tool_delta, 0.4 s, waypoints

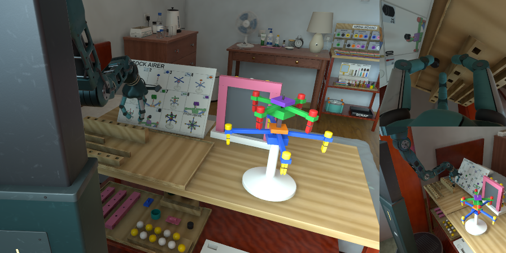R -207 468 1105, -1 100 10, -42 8 -90, 43, tips 0 -30 152, 26 15 152, -25 15 152. Base. Camera 1340, 1 42 91, 100 -3 0

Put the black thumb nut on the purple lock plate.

R450494545501500493499t500500500i500500500m500500500 B500500500
